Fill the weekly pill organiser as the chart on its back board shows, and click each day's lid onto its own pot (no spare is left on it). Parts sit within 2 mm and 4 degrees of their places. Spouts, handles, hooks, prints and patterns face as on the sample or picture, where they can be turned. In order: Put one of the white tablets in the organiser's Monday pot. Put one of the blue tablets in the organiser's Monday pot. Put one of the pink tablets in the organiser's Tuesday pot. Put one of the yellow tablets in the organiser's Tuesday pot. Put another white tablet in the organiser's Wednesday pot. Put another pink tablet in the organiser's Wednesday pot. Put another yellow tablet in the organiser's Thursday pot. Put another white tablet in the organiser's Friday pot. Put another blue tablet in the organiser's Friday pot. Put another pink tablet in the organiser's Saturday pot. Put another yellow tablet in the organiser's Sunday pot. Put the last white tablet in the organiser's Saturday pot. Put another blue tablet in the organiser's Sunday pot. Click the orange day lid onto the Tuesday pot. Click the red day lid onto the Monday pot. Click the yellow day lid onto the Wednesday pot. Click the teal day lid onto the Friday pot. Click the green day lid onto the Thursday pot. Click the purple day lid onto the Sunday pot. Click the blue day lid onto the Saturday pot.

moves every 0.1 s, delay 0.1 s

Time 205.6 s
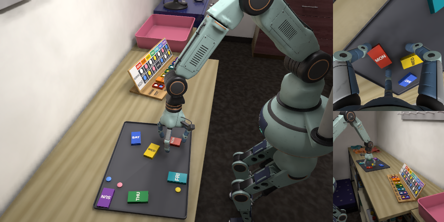C540 R507675415496599487403493477085t500449646i544525647m456525646e563546440

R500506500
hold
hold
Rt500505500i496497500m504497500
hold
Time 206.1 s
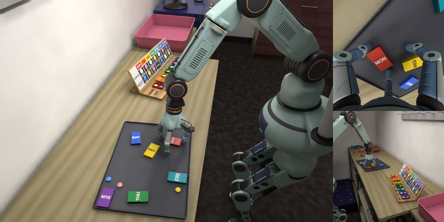C540 R507677415496599487403493477085t500449646i544525647m456525646e562548439

Rt500505500i496498500m504497500
Rt500502500i499500500m501500500
Rt500506499i493496499m507496499
Rt500511498i487492497m514492497
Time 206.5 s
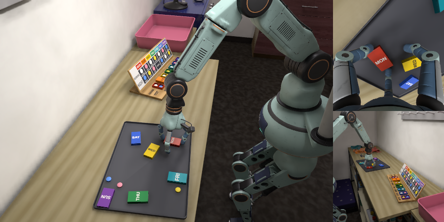C540 R507677415496599487403493477076t500454647i540523647m460523646e562548439

Rt500514498i483490496m518489496
R500496500t500511498i489494497m513489497
R500492500t500511498i496498499m509487498
R500489500t500508498i503502500m504487498
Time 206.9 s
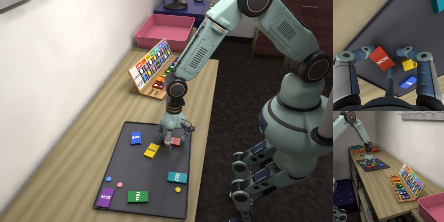C540 R507676415496599487403493477060t500457646i525514643m466525646e562547439

R500487500t500506499i506503502m502489499
R500488500t500505499i506504502m501490499
R500491500t500505499i506503501m502493499
R500495500t500504499m503494499
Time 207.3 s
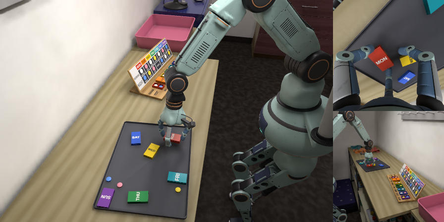C540 R507671415496599487403493477066t500456646i530517645m462523646e565545440

Ri503502500
Rm503495499
hold
Rt500503500i502501501m503496500
R499495502500502499500m503496500
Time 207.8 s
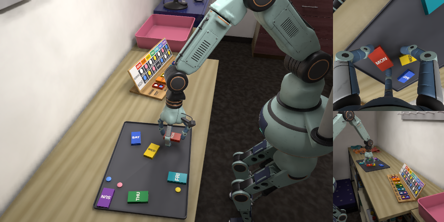C540 R507670415496599487403493477069t500456646i533519645m461523646e566544440

R499490505500504499500
R499489509500507499500
R499490512500511498500t500505499i498499499m505494499
R498491516501515498500t500508498i494497498m509492498
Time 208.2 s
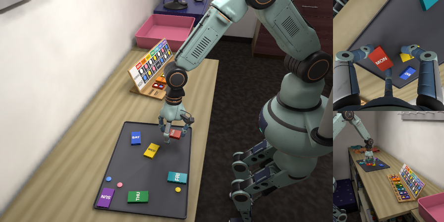C540 R507667417496599487402494483071t500455646i535520646m461523646e567542442

R497491519501517497500m510492498
R497492521501518497500t500507499i497498500m508492499
R497493521501519497500t500505500i501501501m505493499
R497495520501518497500t500504500i504502501m503493499
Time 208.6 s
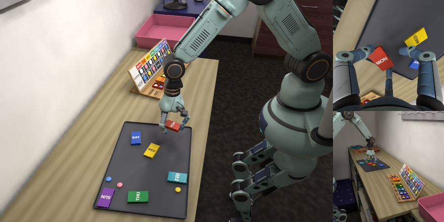C540 R506663425497599489400498508065t500456646i530517644m463524646e569540445

R497495520501518498500t500503500m502494500
R497496520501518498500
R498496520502518498500t500504499
R498496520502518498500t500506499i499499500m506493499
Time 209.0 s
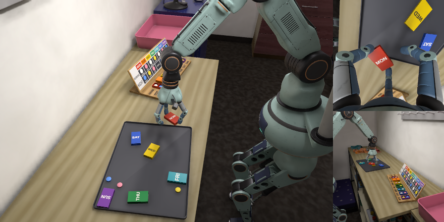C540 R505661434498600491406501535069t500455646i533519645m461523646e569540449

R497496520501519498500t500508499i497498500m508492498
R497497521501519498500m509492498
R497498521501518498500t500507499m508492498
R497498520502518498500m507492499
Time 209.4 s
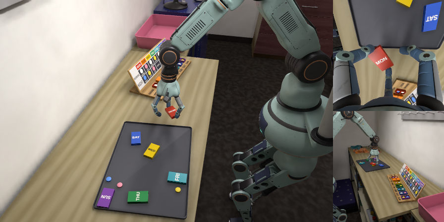C540 R503659443499600493420503560067t500456646i531518645m462523646e569539452

R497498520502518498500t500506499i501501500m505492499
R497498520502518498500t500505499m504493499
R498499520501519499500i502501500
R498499520501518499500
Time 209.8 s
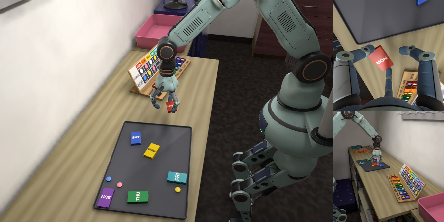C540 R502659452500600496440504580067t500456646i531518645m462523646e569540455

R497498521502518499500t500505499m504494499
R497499520502518499500i501501500
R498500520502519499500t500504499i501501500
R498500520502519499500m504495499
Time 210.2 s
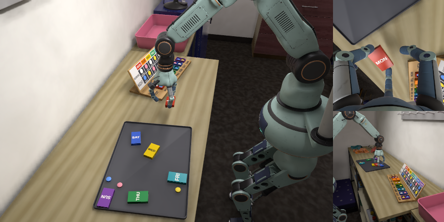C540 R501658461501600497465503594068t500456646i532519645m461523646e568541458

R497499521502518499500i501501500m503495499
R497499520502518499500
R497500520502518499500t500504500i502501501
R497500520502518500500t500503500m503496500
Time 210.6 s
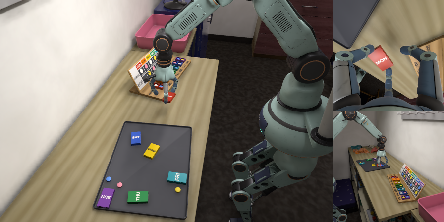C540 R500658470502600500493500600069t500456646i533520645m461523646e567542461

R497500520502519500500
R498501520502518500500
R497501520502518500500t500506499i497498499m507494499
R497501520502518500500t500509499i493496498m511491498
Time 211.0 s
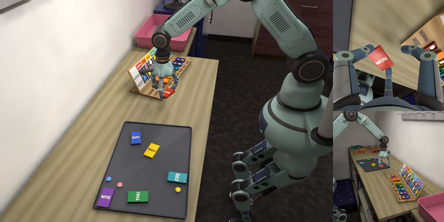C540 R499658479503600502521498598071t500455646i535520646m461523646e566544465

R497501520502518500500i493496498
R498501520502518500500i496498499m509491498
R498502520502518500500t500507499i501500500m506491498
R497502520503518500500t500505499i503501501m504491499
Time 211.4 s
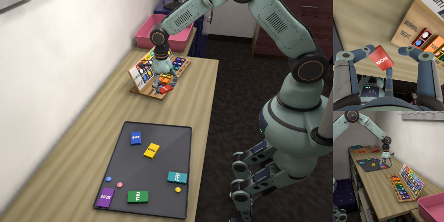C540 R498658488504600504547495588064t500456646i529517644m463524646e565546468

R497502520503518500500i503502501m503492499
R497502520502518501500t500504499i503502501m503493499
R497503520502518501500
R498503520503518501500i502501500
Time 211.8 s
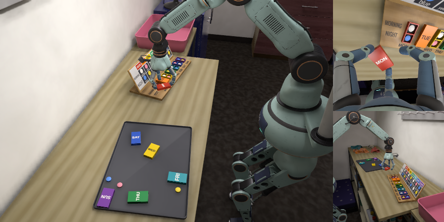C540 R497659497505600506570492571068t500456646i531518645m462523646e563549472

R498504520503519501500m504495499
R497504520502518501500
R497505520502518501500
R497507521503519501500
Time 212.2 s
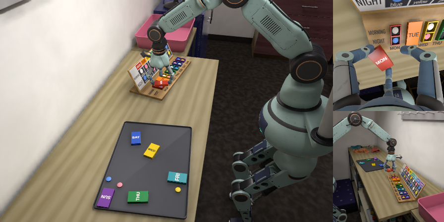C540 R496661506505600508587491549069t500456646i533519645m461523646e562552476

R497507520503518501500i501500500m503495499
R498508518502516501500t500504499
R498509516502514501500
R498510513502511501500t500503500
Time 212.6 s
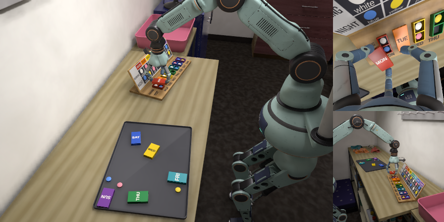C540 R495664515507599510597491523070t500456646i534519645m461523646e559557480

R499510509502508501500i501501500m503496499
R499509505501505501500m503496500
R500508502
R500505501500501500500
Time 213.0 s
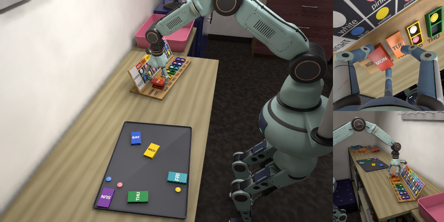C540 R494668519507599511599492510070t500455646i534520645m461523646e558561482

Rm505496499
Rt500507499i496498499m509493498
Rt500508499i494496499m511492498
Rt500507499i496498500m508492499
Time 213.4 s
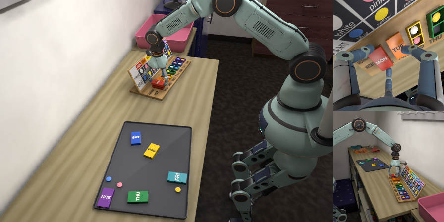C540 R494670519507599511599492509070t500456646i534520645m462523646e557562482

R501503500t500506499i499500500m505492499
R501505500t500505499i502501501m502493499
R501505500i503502500
R500505500t500504499m502494499
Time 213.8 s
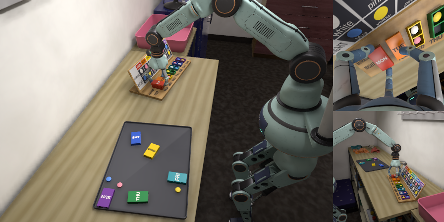C540 R494671519507599511599492509067t500456646i531518645m463524646e557562482

R500505500i502501500
R500504500t500503500m503496500
R500503500t500501500i499500500m501499500
Rt500499501i500500502m499501501
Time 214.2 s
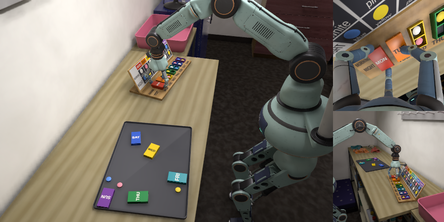C540 R494673519507599511599492509069t500455646i533519645m461523646e557563483

Rt500497501i502501502m497502501
Rt500495500i504502501m496502500
Rt500490500i514508501m492504500
Rt500492500i518510501
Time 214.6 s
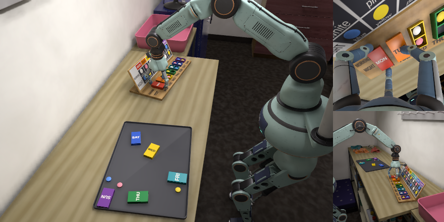C540 R494673519507599512599492509074t500452647i533519646m458525647e556563482

Ri518510500m496502500
Rt500499500
Ri501500500
R500499500i496498500
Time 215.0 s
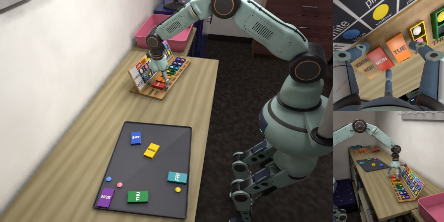C540 R494673519507599512599492509097t500445647i552530646m453528647e556563483

R500495500
R500491500t500506500i495498500m505497500
R500490500t500511500i489494500m510494499
R500491500i489494499m510494498
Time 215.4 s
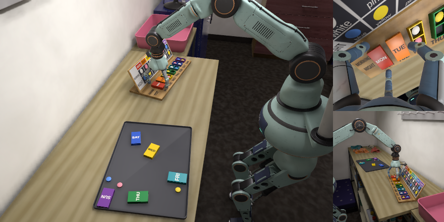C540 R494671519507599511599492509093t500446647i548528646m453528647e557562482

R500495499t500511494i490494496m510494493
Rt500511490i490494490m512493487
R500501499501499500500t500512487i490494487
R499503499t500508496i496497498m503498499
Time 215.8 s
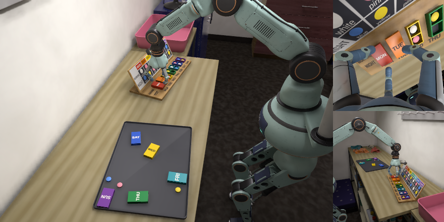C540 R494669519507599511599492509061t500461642i534520642m468519640e558561482

R499504499t500498501i498498496m501499497
R500505499t500498500i498499497m501499498
R500506499t500499497
R500507499500500501500t500503496i500500499
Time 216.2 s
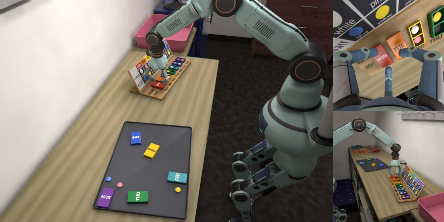C540 R494670519507599512599492510050t500465638i528516635m473516634e557561482

R500508499t500505498i495497497m506497497
R500509500t500501499i500500499m499500500
R500512500t500501499i497498498m502499499
R500514500t500499499i502501501m497501501
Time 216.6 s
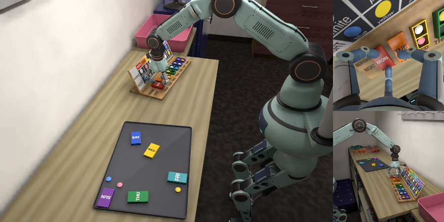C540 R494674518506599512599493510042t500469634i525515632m476514631e556563482

R500518500t500498501m498501501
R501522500m496502503
R502524500t500497504m495501505
R502526500m494500506
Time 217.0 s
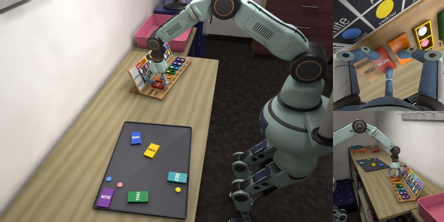C540 R493676519504599512599495510043t500471628i527515632m476516628e556564483

R502526500t500496507m494500508
Rt500495507i501500501m494499508
Rt500495508m493499509
Rt500494509m492499510
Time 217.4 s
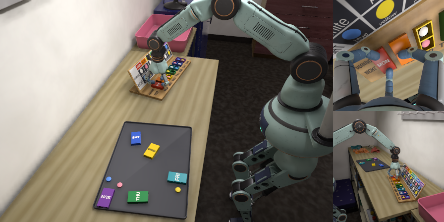C540 R493676519503599511599496510043t500471628i527516632m476517627e556565483

R503523500t500493510i501500502m491498511
R503508500t500492510
R502493500t500491510m489499512
R501486499502499497500t500492507i500500499m488501509
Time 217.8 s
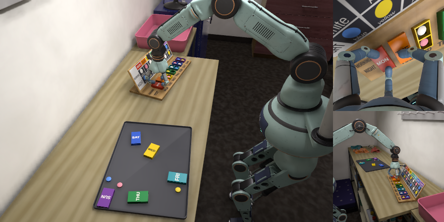C540 R494675518504599511599495510044t500470633i528516633m476513633e556564483

R500483496t500491506i503502504m485505509
R499480489501496500500t500496505i510506512m487510509
R498477481500492500500t500486507i512507511m490510506
R497477470500488500500t500489505i512507508m496507502
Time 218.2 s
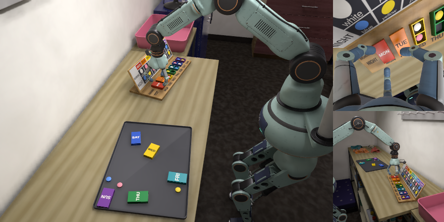C540 R494667515505599512599494515069t500459643i534520641m457521646e558559480

R497481462499485500500m500503500
R497485457499482501500
R496488455499481501500i502501501
R496492455499481501500
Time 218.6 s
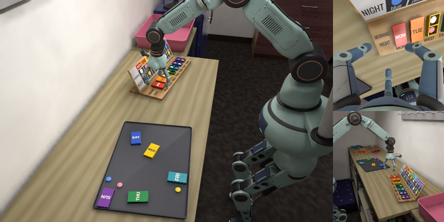C540 R492659498501599512592495538085t500449647i543525646m456526647e562550472

R496495455500482501500
R496497455500482501500
R496499453500481500500
R496500455500482501500
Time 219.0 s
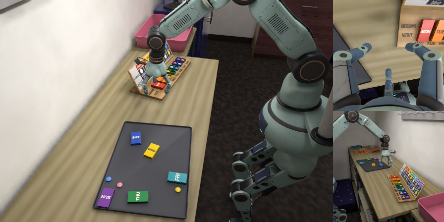C540 R490656478496599512578496563086t500449647i544525647m456526647e564546463

R497501455500482501500
R496501455500481501500
R496503454501481501500
R496504454501482501500
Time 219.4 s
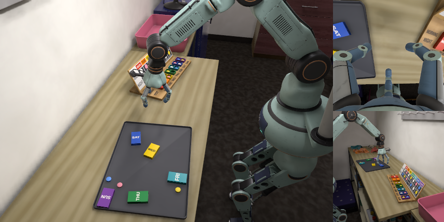C540 R488657458491599511557496582086t500449646i544525647m456526647e564544454

R496505454501482501500
R496506454501481501500
R496508455502481502500
R496509455502482502500
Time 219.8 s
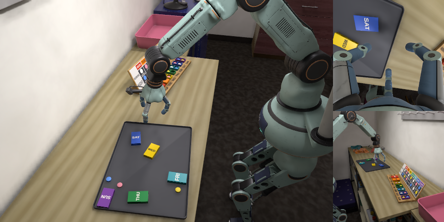C540 R486659438487599511532494595086t500449646i544525647m456526647e563546445

R497510455502482501500
R497511458502483501500
R497512463502485501500
R497513470501488501500
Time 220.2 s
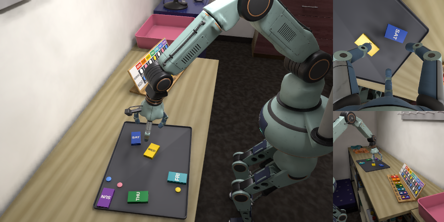C540 R484664419482598510506491599086t500449646i544525647m456526647e562549436

R497513477501491501500
R499512486501494501500
R500510492500496501500
R500505497
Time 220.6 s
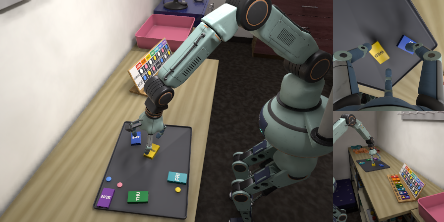C540 R483669410480597510493489599086t500449646i544525647m456526647e559554430

R500502500
hold
hold
R500507500
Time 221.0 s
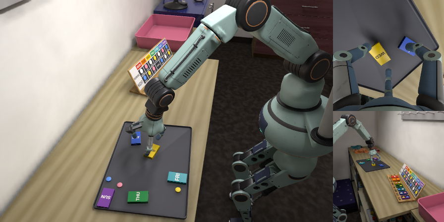C540 R483670410479597509493489599086t500449646i544525647m456526647e559555430

R499513500
R499515500
R500512500
R500509500
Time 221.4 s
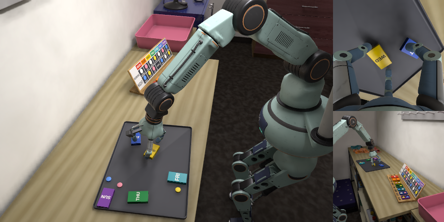C540 R483675410479597509493489599086t500449646i544525647m456526647e557557430

R500506500
hold
hold
Rt500505500i496498500m504497500
hold
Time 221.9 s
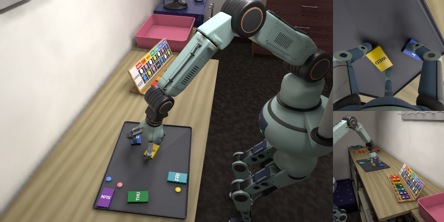C540 R483677410480597509493489599086t500449646i544525647m456526647e556559429

Rt500505500i496498500m504497500
Rt500504499i496497499m504497500
Rt500501500i499499500m501499500
Rt500505499i493496499m508496499
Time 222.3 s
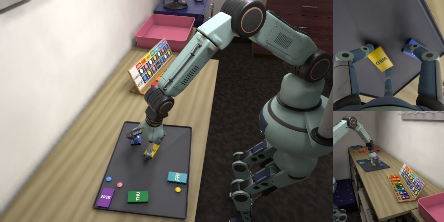C540 R483677410480597509493489599076t500455646i539523646m459524647e556559429

Rt500510499i487493498m514492498
Rt500513498i484491497m517490497
R500498500t500511498i491495498m512490497
R500494500t500511497m508488498
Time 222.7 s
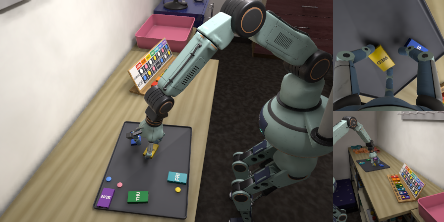C540 R483677410479597509493489599062t500457646i527515644m465526646e556559429

R500490500t500509498i502501501m504487499
R500487500t500507498i504502501m503488499
R500487500t500505499i505503501m502489499
R500490500t500505499i505503501m503491499
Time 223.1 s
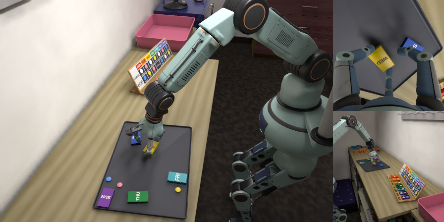C540 R483672410479597509493489599063t500457646i527516645m462524647e558556430

R500493500t500505499
Rm504493499
Rt500506499m506493499
Rm506492499
Ri499500500
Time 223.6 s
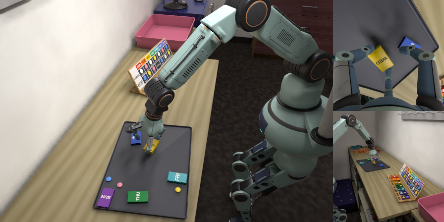C540 R483670410479597509493489599067t500456646i531518645m461523647e559555430

R500497502501499499500
R501491505501498499500
R502487513500495499500
R503485524500491499500
R505486535500488498500
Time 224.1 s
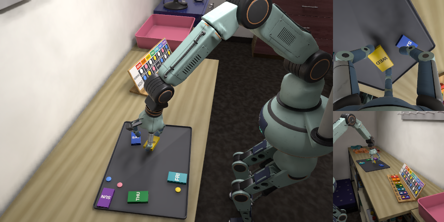C540 R484667412480598509488488599067t500456646i531518645m461523647e560552432

R506486544500485498500
R506488551501482498500
R507491552501481498500
R507493553501481497500
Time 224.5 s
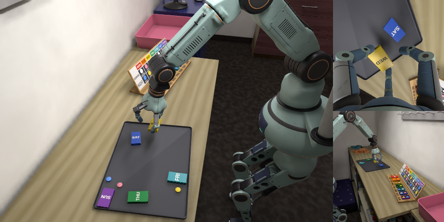C540 R486661431481598505466489594067t500456646i531518645m461523647e564545443

R507494553500481498500
R507495552500481498500
R507496552501481499500
R506497551501481499500
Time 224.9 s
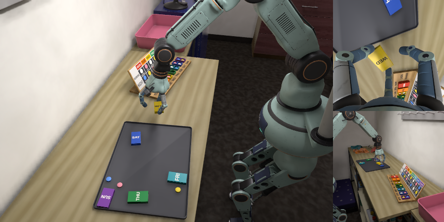C540 R490658454483599500441490580067t500456646i531518645m461523647e567541454

R507498551500481499500
R507500552500480499500
R507500553500480499500
R507501551500481500500
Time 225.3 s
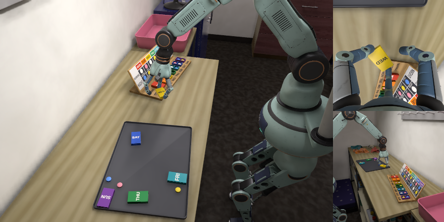C540 R493657477485599495420491560067t500456646i531518645m461523647e569541465

R507501551500481500500
R507503553500481500500
R507504553500481501500
R507506551500481501500
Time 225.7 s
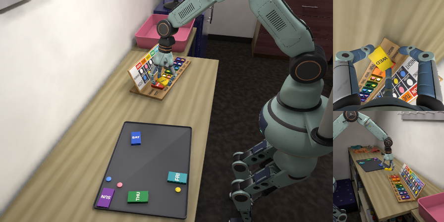C540 R496658499488599490406492534067t500456646i531518645m461523647e568545477

R507507552500481501500
R506510549500482501500
R505512543500484501500
R505513535500487501500
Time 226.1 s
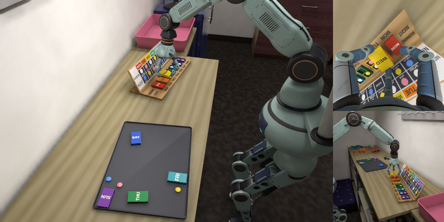C540 R499661521490598485401491507067t500456646i531518645m461523647e567553490

R504514525500491501500
R502513515500494501500
R501511508
R500507502
